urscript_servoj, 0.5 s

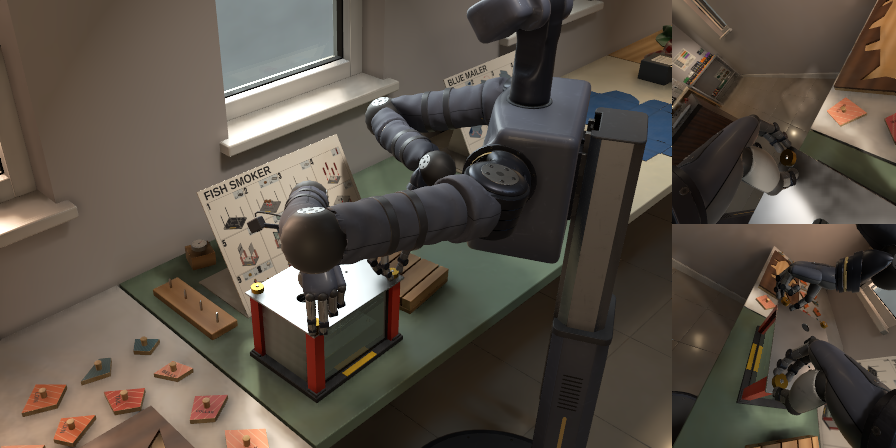R joints 75 5 -97 134 37 -88 80, 263 109 184, 0 1 -100, 65 76 1, 13, tips 15 32 124, 27 60 125, 4 61 125, -10 43 56, -22 42 51. L joints 102 54 -118 125 93 -107 -168, 352 310 183, 0 0 -100, 53 -85 0, 33, tips 16 -23 124, 24 -70 126, 6 -71 125, -10 -40 66, -21 -39 60. Torso joints 765. Base. Camera -75 1307 1062, 30 -79 -53, -94 -35 -1
servoj([1.3055, 0.0794, -1.6854, 2.3403, 0.6454, -1.5396, 1.3876]) # right
rq_move(219) # right
set_thumb([0.015, 0.032, 0.124]) # right
set_index([0.027, 0.060, 0.125]) # right
set_middle([0.004, 0.061, 0.125]) # right
set_ring([-0.010, 0.043, 0.056]) # right
set_little([-0.022, 0.042, 0.051]) # right
servoj([1.7875, 0.9418, -2.0640, 2.1777, 1.6277, -1.8725, -2.9373]) # left
rq_move(168) # left
set_thumb([0.016, -0.023, 0.124]) # left
set_index([0.024, -0.070, 0.126]) # left
set_middle([0.006, -0.071, 0.125]) # left
set_ring([-0.010, -0.040, 0.066]) # left
set_little([-0.021, -0.039, 0.060]) # left
set_torso([0.765])
set_base([0.000, 0.000, 0.0000])

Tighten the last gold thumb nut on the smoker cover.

servoj([1.3046, 0.0744, -1.6847, 2.3371, 0.6451, -1.5488, 1.3954]) # right
rq_move(201) # right
set_thumb([0.015, 0.028, 0.124]) # right
set_index([0.027, 0.064, 0.125]) # right
set_middle([0.004, 0.065, 0.125]) # right
set_ring([-0.011, 0.042, 0.056]) # right
set_little([-0.021, 0.041, 0.052]) # right
set_thumb([0.016, -0.023, 0.125]) # left
set_middle([0.006, -0.070, 0.126]) # left
set_ring([-0.010, -0.040, 0.065]) # left
